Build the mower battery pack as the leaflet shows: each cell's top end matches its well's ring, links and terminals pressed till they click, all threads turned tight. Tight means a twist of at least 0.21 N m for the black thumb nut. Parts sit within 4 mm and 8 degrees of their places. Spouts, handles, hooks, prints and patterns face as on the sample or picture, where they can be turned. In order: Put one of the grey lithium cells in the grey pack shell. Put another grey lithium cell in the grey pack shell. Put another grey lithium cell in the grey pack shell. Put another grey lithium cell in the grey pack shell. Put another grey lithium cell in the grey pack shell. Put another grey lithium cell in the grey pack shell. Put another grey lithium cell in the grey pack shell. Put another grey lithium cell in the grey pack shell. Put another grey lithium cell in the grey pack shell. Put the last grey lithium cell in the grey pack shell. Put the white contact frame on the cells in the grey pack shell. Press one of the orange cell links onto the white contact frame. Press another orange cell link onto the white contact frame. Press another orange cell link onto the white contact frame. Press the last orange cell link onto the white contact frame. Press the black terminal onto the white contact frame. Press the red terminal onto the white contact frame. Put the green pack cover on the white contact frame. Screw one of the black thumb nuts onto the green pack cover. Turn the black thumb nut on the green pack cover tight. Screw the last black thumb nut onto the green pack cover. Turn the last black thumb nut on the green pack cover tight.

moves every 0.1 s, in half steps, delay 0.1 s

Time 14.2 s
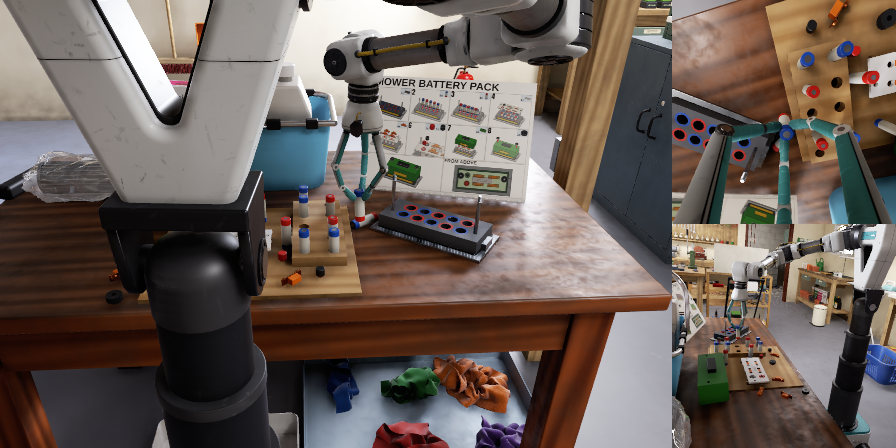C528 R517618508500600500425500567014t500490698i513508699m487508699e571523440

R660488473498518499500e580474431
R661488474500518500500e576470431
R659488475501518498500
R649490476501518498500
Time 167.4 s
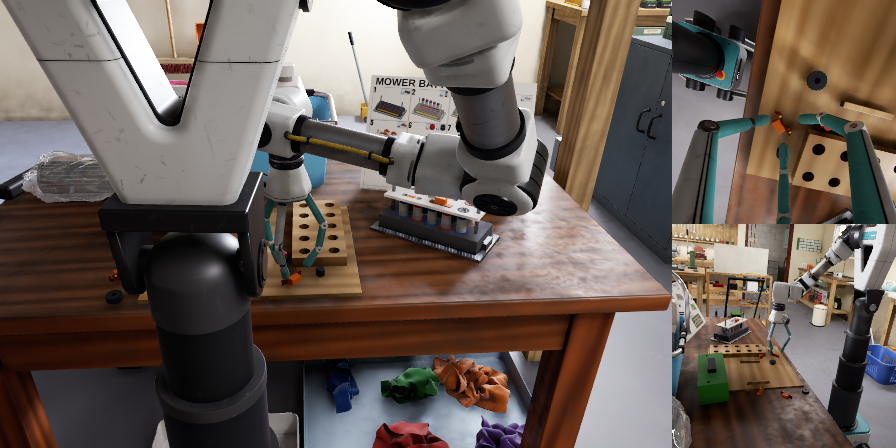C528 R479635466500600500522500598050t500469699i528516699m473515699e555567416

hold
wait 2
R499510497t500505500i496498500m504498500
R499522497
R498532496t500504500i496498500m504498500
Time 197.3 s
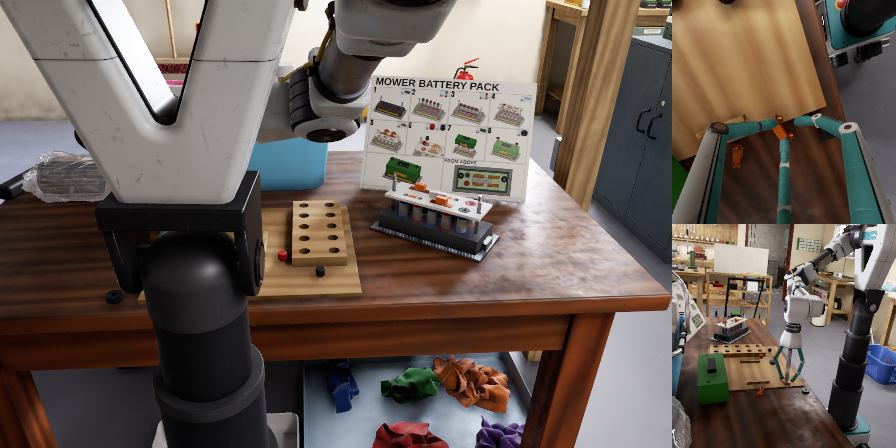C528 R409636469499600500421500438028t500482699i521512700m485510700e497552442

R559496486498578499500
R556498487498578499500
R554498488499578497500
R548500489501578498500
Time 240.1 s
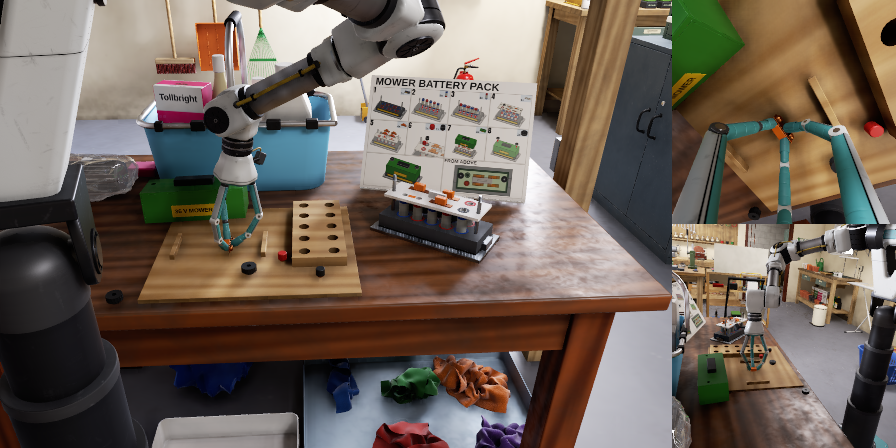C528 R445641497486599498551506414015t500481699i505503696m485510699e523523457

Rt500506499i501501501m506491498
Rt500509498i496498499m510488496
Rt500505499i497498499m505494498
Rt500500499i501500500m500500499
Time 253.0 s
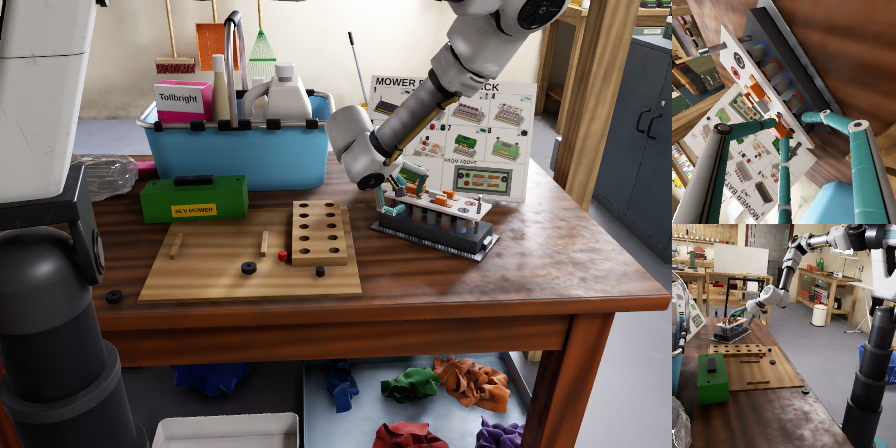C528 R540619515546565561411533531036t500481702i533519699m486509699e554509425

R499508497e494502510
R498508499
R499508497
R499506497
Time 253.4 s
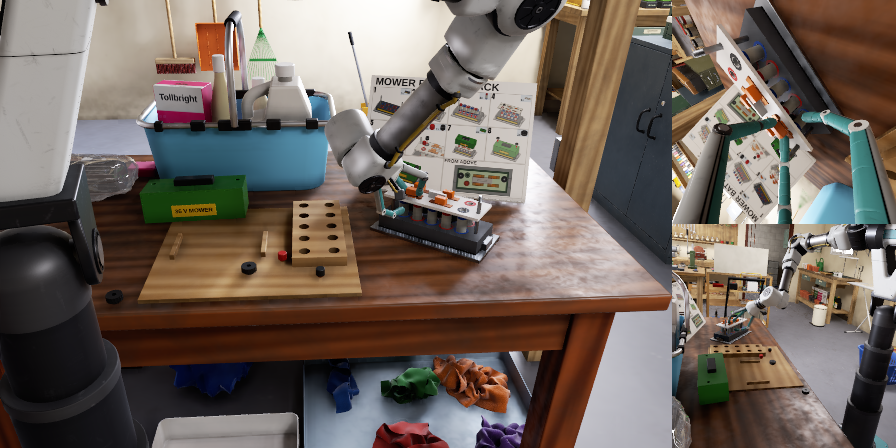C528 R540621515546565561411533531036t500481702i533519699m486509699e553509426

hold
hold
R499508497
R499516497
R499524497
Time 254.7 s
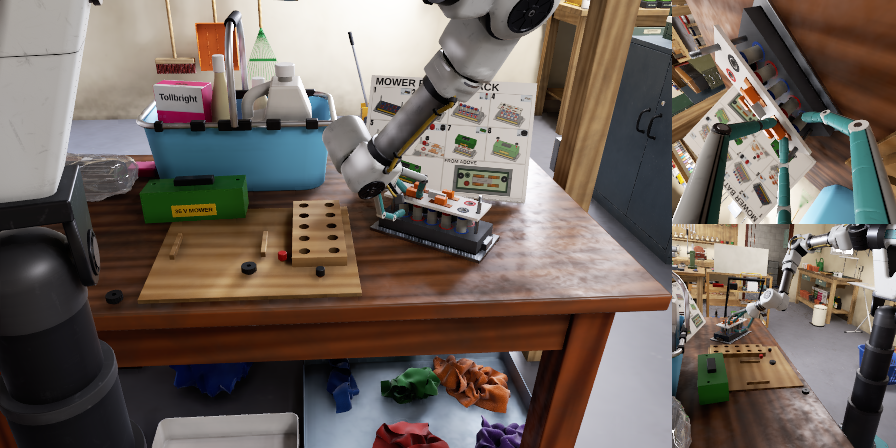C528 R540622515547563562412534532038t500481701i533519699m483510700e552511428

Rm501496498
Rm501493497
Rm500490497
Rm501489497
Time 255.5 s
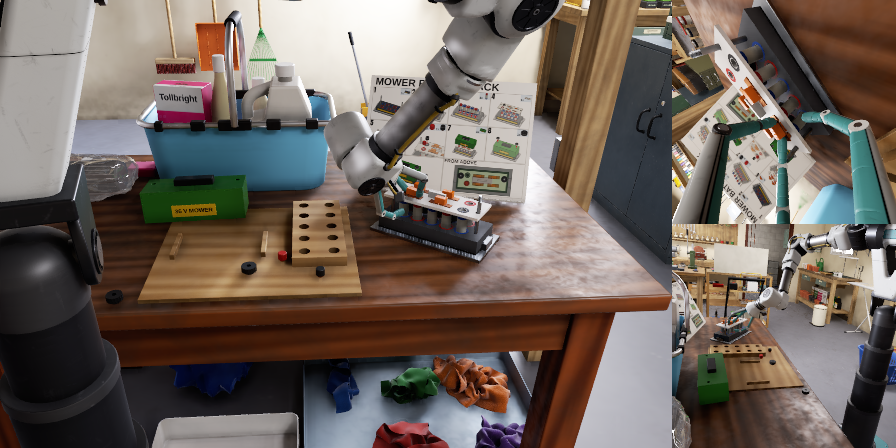C528 R539622515546564561411533532038t500480702i533519699m483507699e552510427

R499526497
R499532497m503504501
R499538497m504506502
R500540496t500506499m506508502
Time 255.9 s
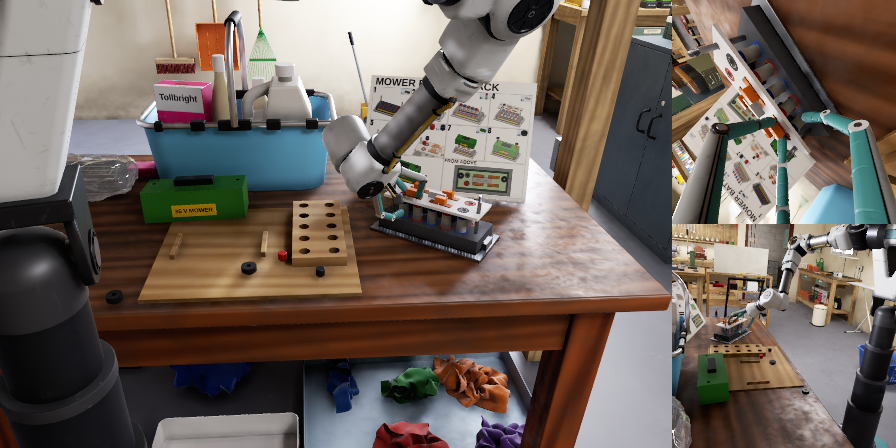C528 R539622515547563562412534532039t500478702i533519699m483507699e551511428

Rm506509501
Rm506509500
R502538497m506510499
hold
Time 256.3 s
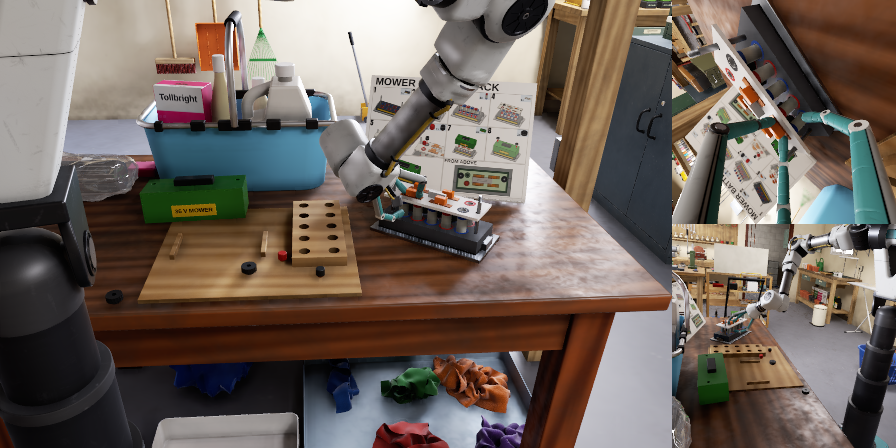C528 R539622515548561563412535533039t500478701i533519699m485508700e551512429

hold
hold
R499526497
R500514496
R499504497
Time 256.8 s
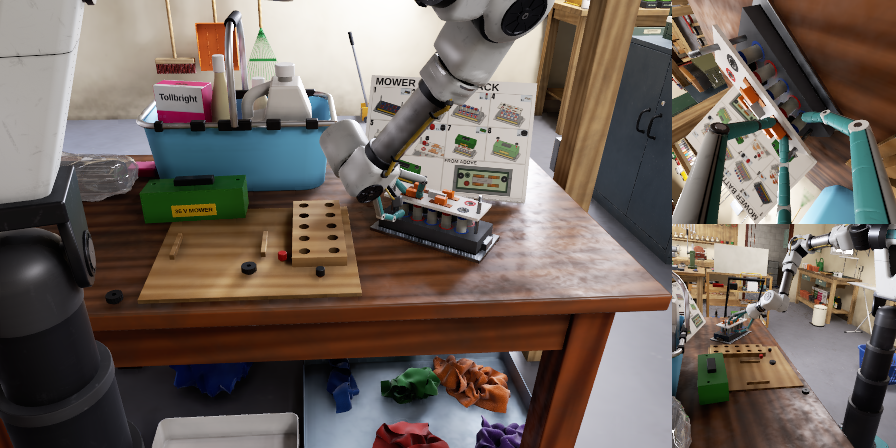C528 R539622515548561563412535533038t500479701i533519699m484509700e551512429

R499496497
R497494498m500498500
Rm500494499
Rm500491499
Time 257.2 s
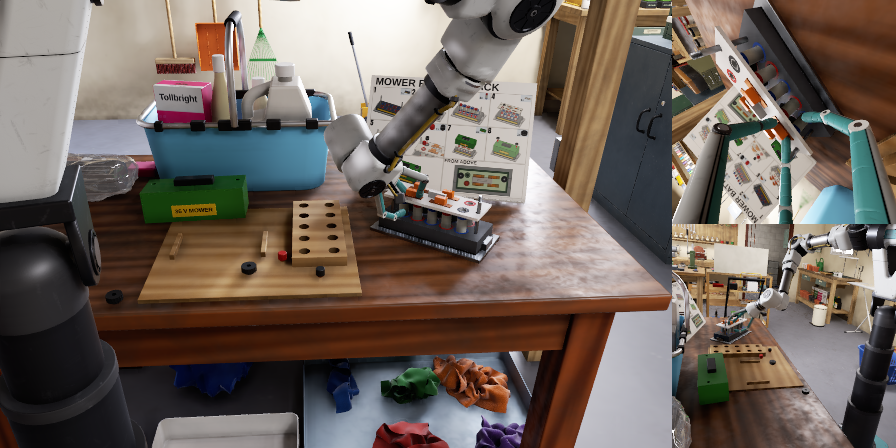C528 R540622515546564562411534532037t500482701i533519699m485512700e552510427

Rm500489498
R497498498m501489498
Rm502490497
Rt500503499m502496499
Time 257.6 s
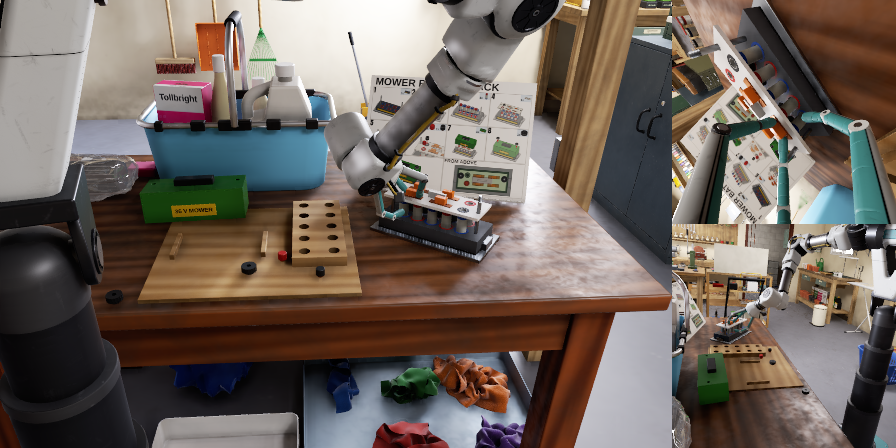C528 R539622515546564561411533531039t500479702i533519699m483508700e552510427

Rt500501500m500501500
Rt500499500i501501500m499502500
Ri502501500m498502500
Rt500498500i503502500m498501500
Rt500497500i503502500m497501500
Rt500489498i507504500m491505500
Ri505503500m492505500
Rt500494498i502501500m494504500
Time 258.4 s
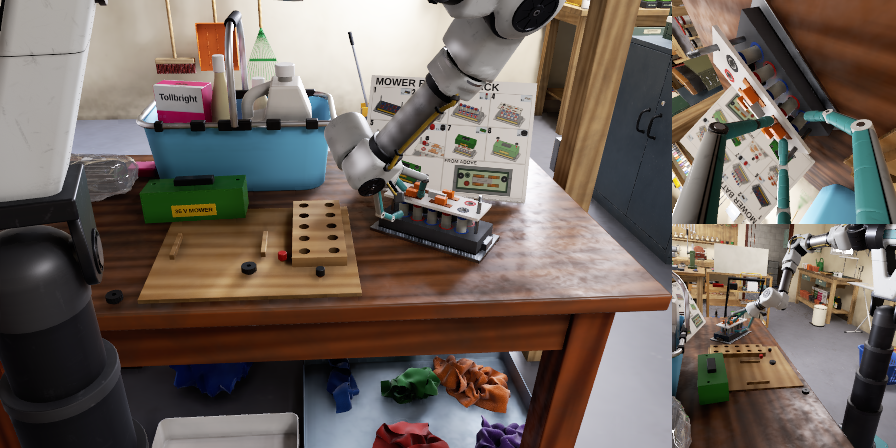C528 R539622515546565561411533531050t500473701i537522699m478511700e552510427

Rt500500499i499499500
Ri497498500m500501500
Ri496498500
Ri496498500
Ri496498500
Ri496498500
Ri496498500
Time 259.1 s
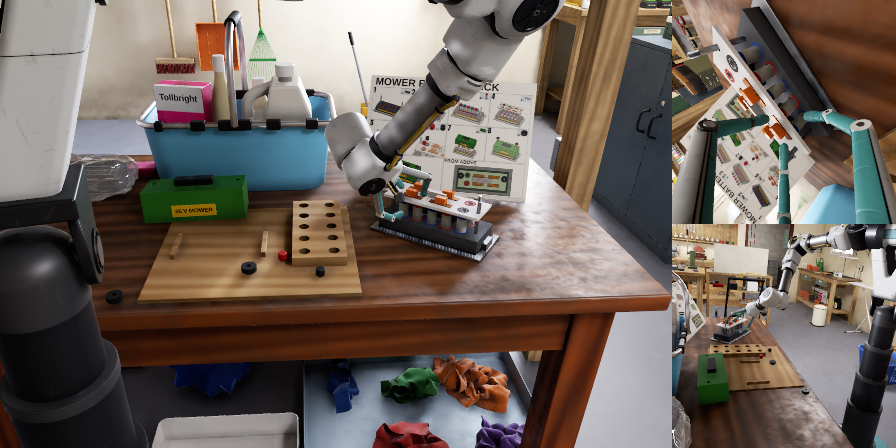C528 R539622515546565561411533531056t500468699i534520699m473516700e552510427

Ri496497500
Ri496497500
Ri496497500
hold
R495490492
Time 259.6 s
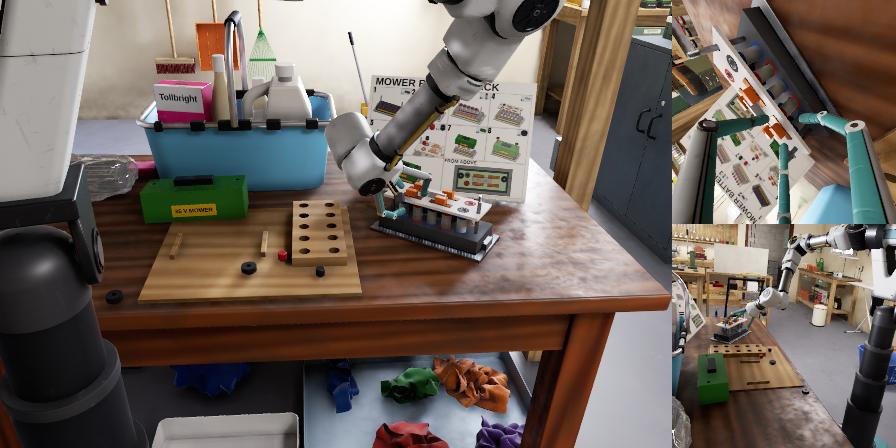C528 R539622515546565561411533531051t500468699i528516700m473516700e552510427

R487480483
R481466473
R474454466
R464458455494498503500
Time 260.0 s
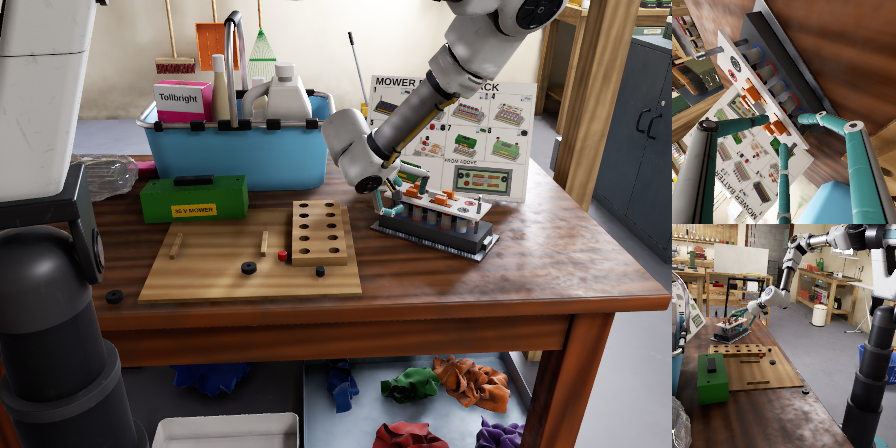C528 R538619512545565561411533531050t500468699i528516700m473516700e553509426

R446476445480494511500
R428498430463488520500
R411516415452484527500
R398526405445482530500
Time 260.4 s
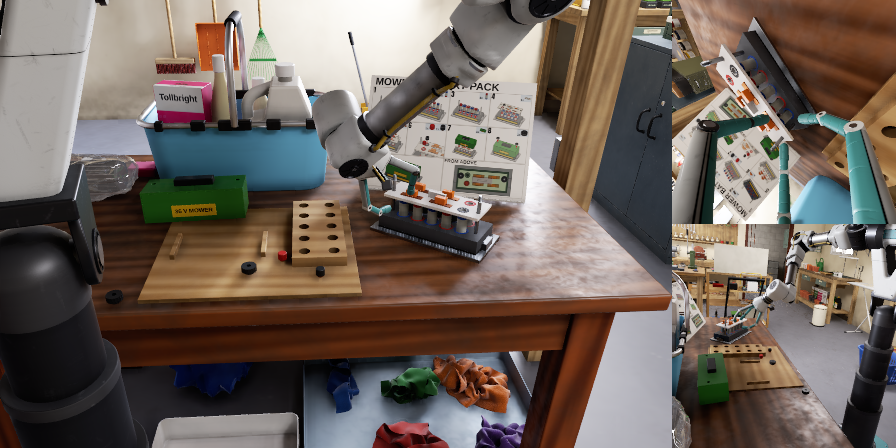C528 R529617503539575554408530524050t500468699i528516700m473516700e555505422

R392532399442482531500
R391536401441480533500
R390536403440480534500
R396538409443482534500
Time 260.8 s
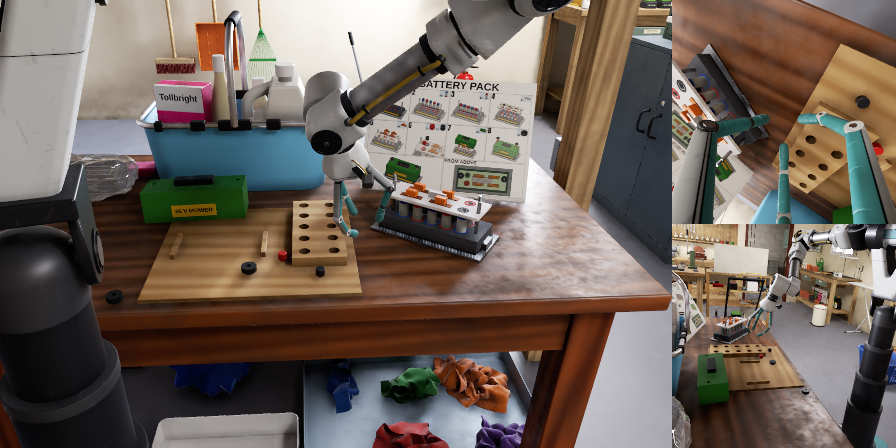C528 R511624486520593530402519506050t500468699i527516700m473516700e556503420

R407534417445482530500
R426534433455486525500
R447534452e485512529
R469528470486496508500
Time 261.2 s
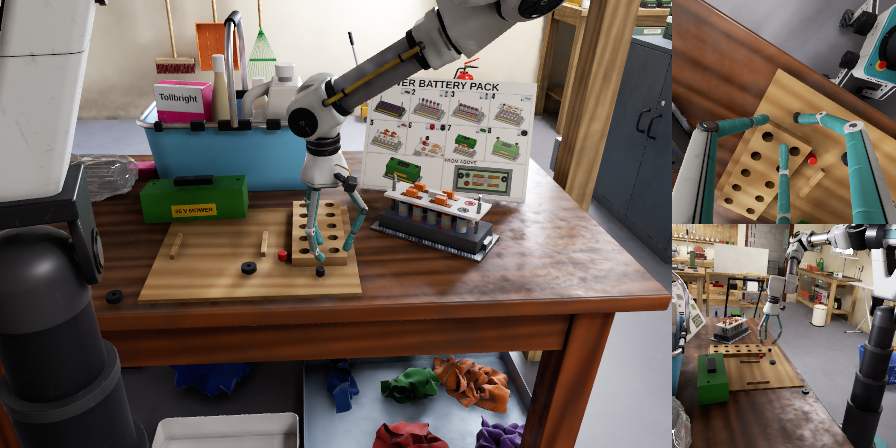C528 R495630472502600504400503494050t500468699i527516700m473516700e554505424

R486518485
hold
hold
hold
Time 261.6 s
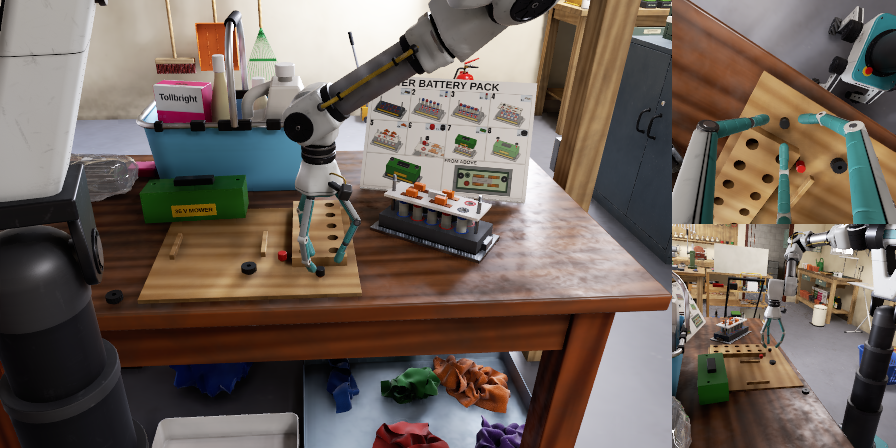C528 R493634469500600500400500493050t500468699i527516700m473516700e553506427

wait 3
Rt500505500i495497500m505497500
Rt500511500i490495500m510494500
Rt500503500i496498499m504497499
Rt500509498i488493497m512493497
Rt500503500i497498500m502499500
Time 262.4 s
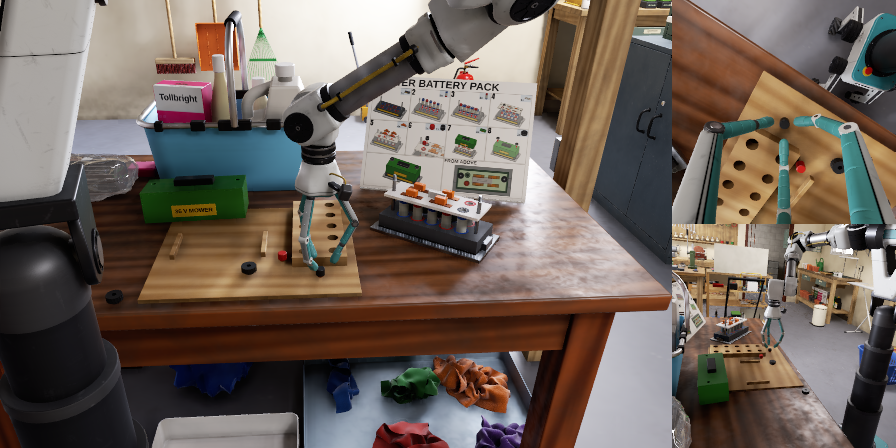C528 R493634469500600500400500493034t500476699i520512699m480511700e553506427

Rt500505499i495497499m505497499
Rt500511497i488493496m513493496
Rt500500501i502501501m498501501
hold
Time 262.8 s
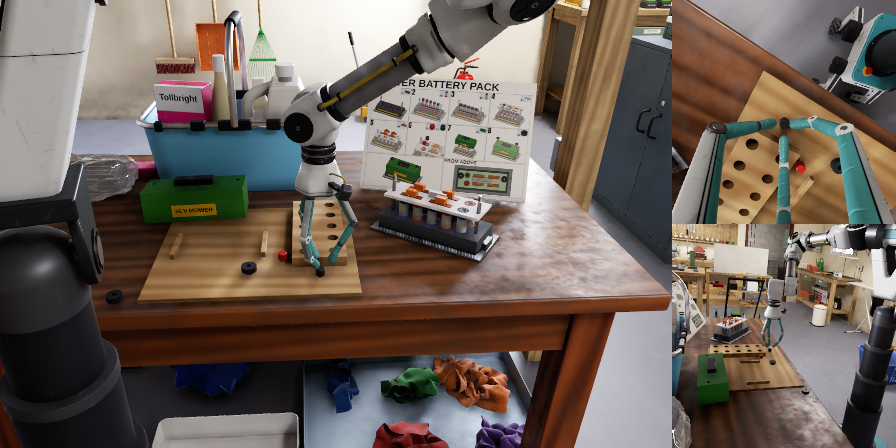C528 R493634469500600500400500493016t500483698i512507697m488507697e553506427

hold
Ri503502501
hold
R498502496
R498512496
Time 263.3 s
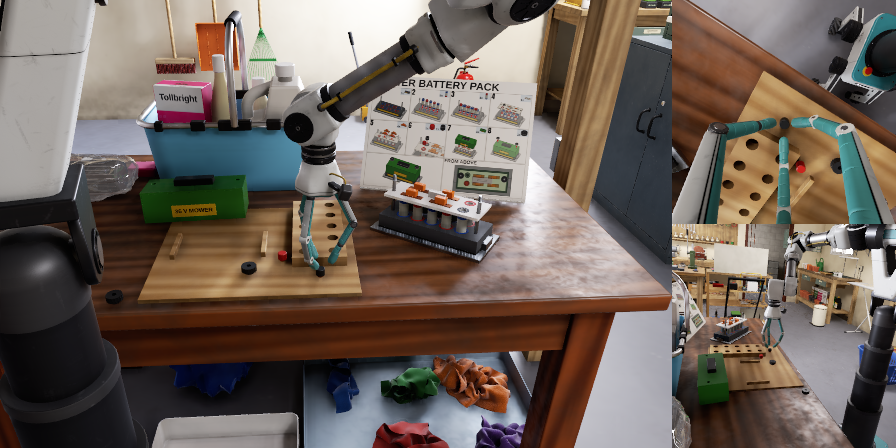C528 R493634469500600500400500493027t500480700i517510700m483510700e553506427

R499522495
R499528497
R499524497
hold
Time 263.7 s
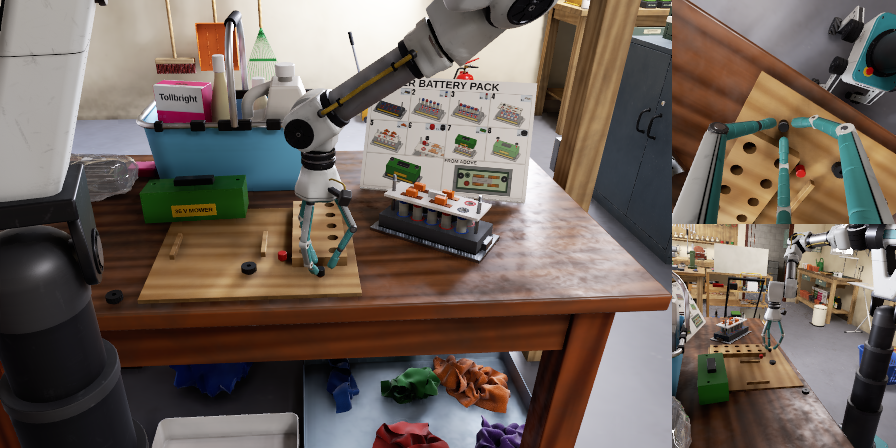C528 R492636469500600500400500493027t500480700i517510700m483510700e552508428

R498506496
hold
hold
hold
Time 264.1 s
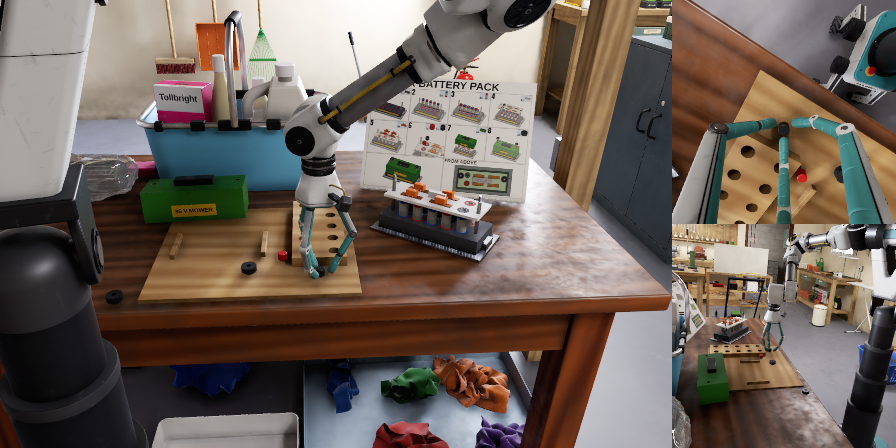C528 R493639469500600500400500493027t500480700i517510700m483510700e551509429

Rt500503500i497499500m503499500
Rt500505500i496497500m504498500
Rt500505500i496497500m504498500
Rt500505500i496497500m504497500
Rt500505500i495498500m504497500
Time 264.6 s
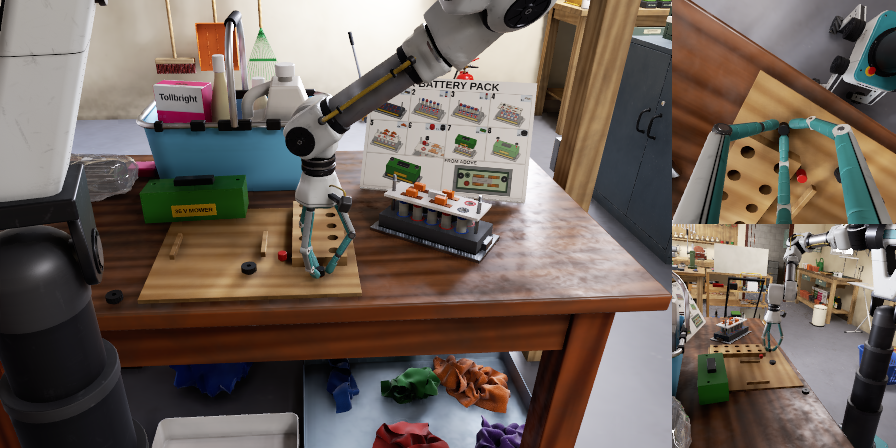C528 R493639469500600500400500493017t500485700i513507700m487508700e551509429

Rt500502500i495498500m505497500
Rt500505498i494497498m506497498
Rt500512495i486491493m515492493
Rt500519493i477487489m523487489
Rt500519492i476486488m524485488
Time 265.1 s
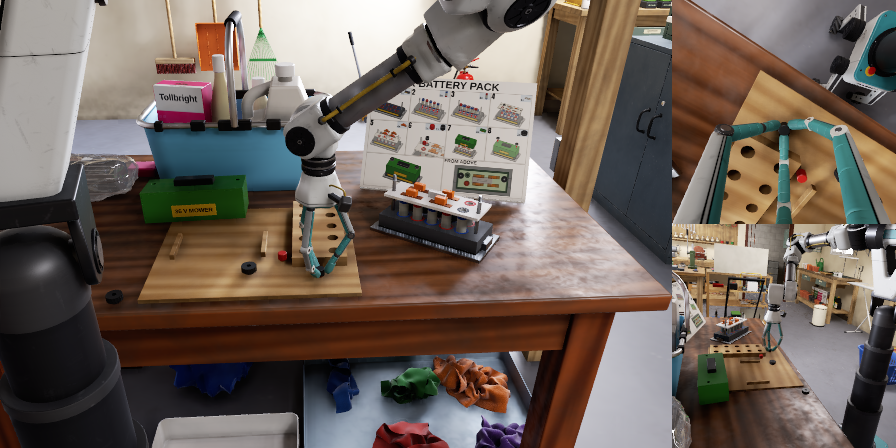C528 R493639469500600500400500493013t500488699i511507700m488507700e551509429

Rt500518493
hold
hold
R503482499
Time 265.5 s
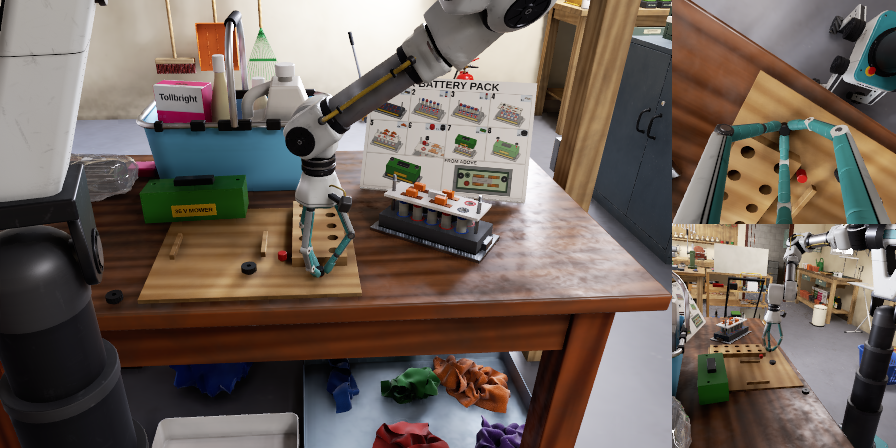C528 R493639469500600500400500493012t500489699i511506699m489507699e551509429

R511468504
R539456516
R572454528500498500500
R603454542
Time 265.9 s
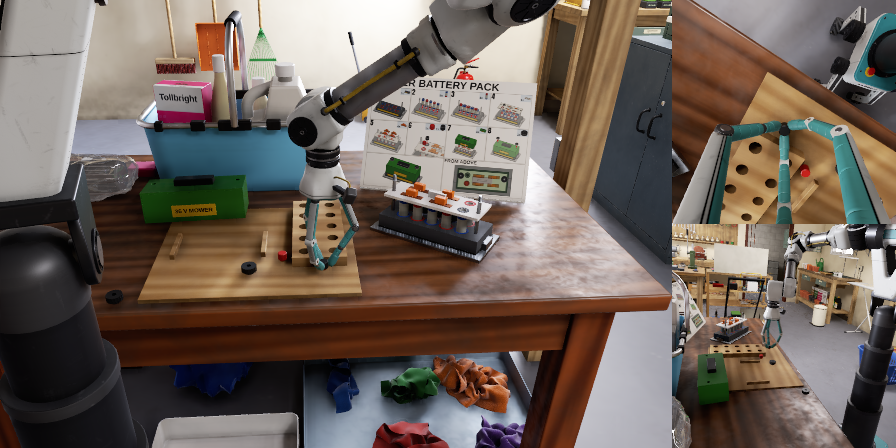C528 R496635470500600500400500493012t500489699i511506699m489507699e553507427

R622454549500496500500
R631452554
R634450556500496500500
R637450555501496498500
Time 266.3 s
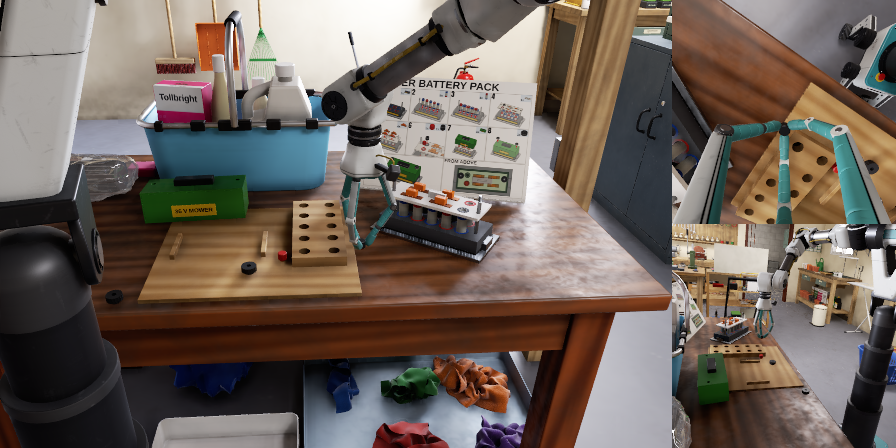C528 R515628479500600500400500491012t500489699i511506699m489507699e557500419

R637452555501496498500
R637452555501496498500
R637450555
R636450557501496498500
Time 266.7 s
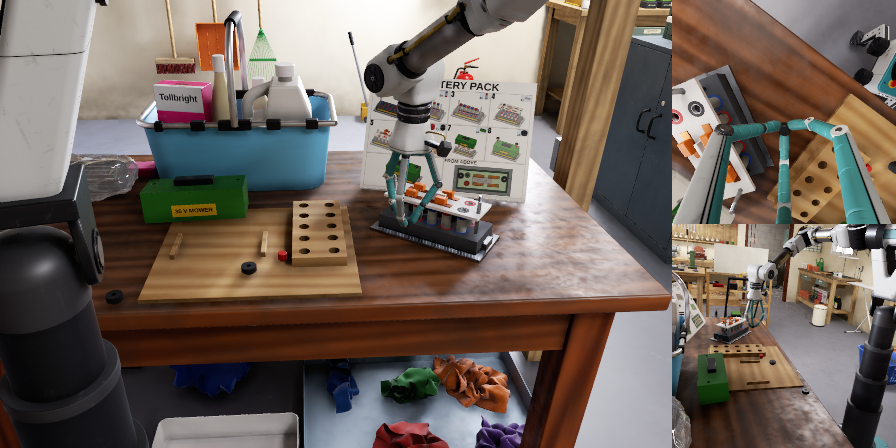C528 R535621487500600500401500489012t500489699i511506699m489507699e559496414

R634452556
R626464551501496498500
R609480543
R573502529
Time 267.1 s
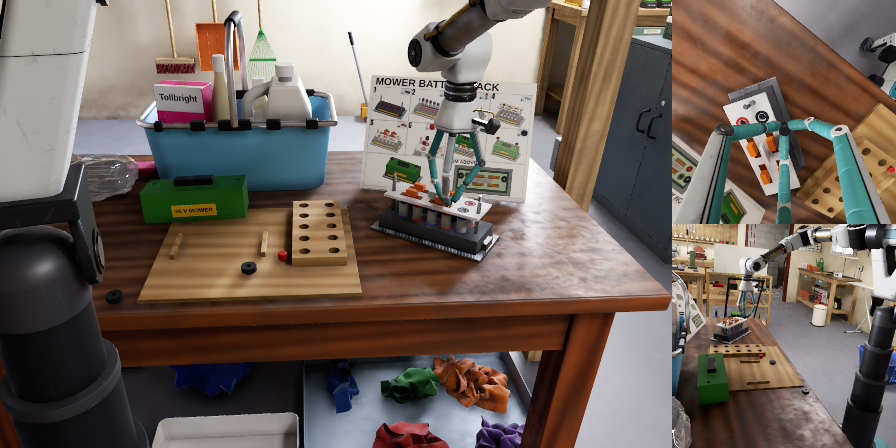C528 R559614497500600500401500487012t500489699i511506699m489507699e559496415

R540520514501498498500
R514520504
hold
hold
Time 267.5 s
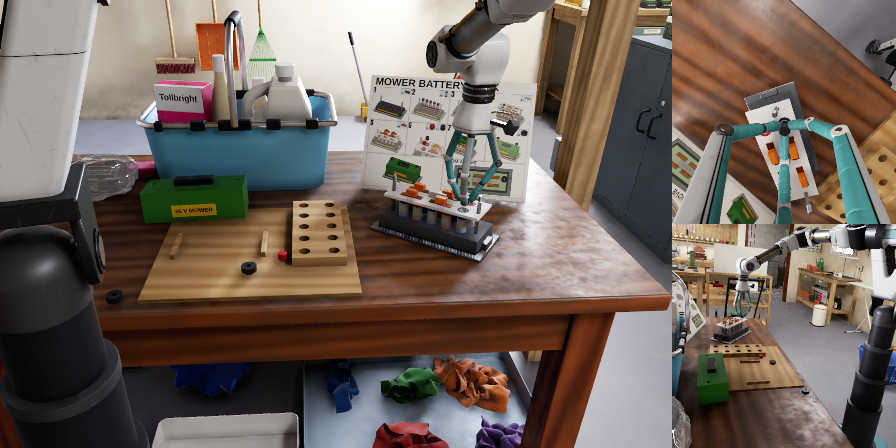C528 R567616500500600500401500486012t500489699i511506699m489507699e557498419

R498498496
hold
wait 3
R498498496501500503500t500516494i476486488m524485488
R498502496501500505500
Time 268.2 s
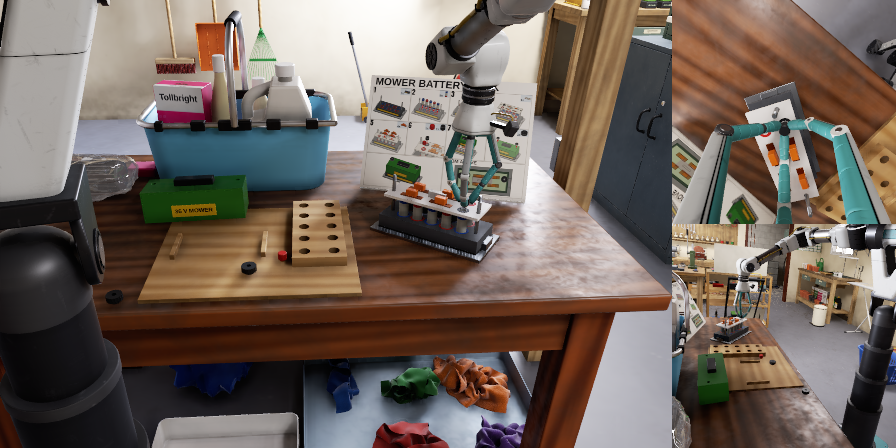C528 R567617500501600501401501486012t500489699i511506699m489507699e557498419

R498506496504500509500
R498510496504500509500
R498510496
R498510496
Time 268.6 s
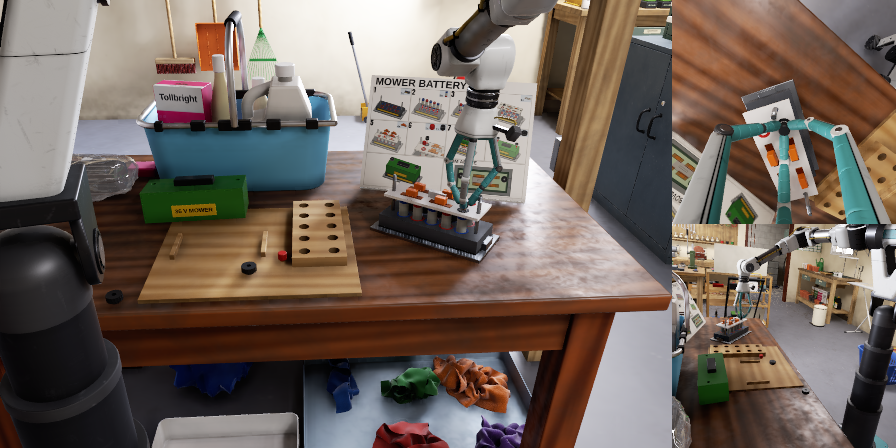C528 R567618500497600502401497486012t500488699i511506699m489507699e557498419

R497510498
hold
hold
hold
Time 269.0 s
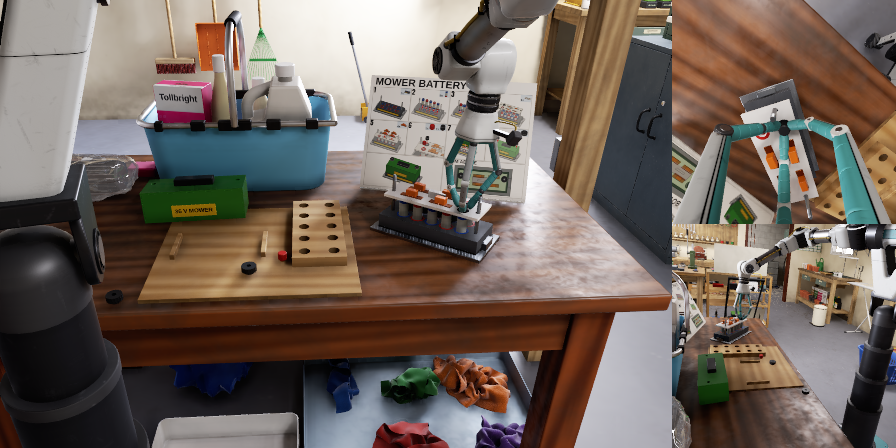C528 R566620500496600502401496486012t500488699i511506699m489506699e557498419

R498508496t500527489i465480481m535479480
R498516496t500534484i456475473m544474472
R498524496t500534484i456475472
R498530496i455474472m544473472
Rt500535483i456474473m544474473
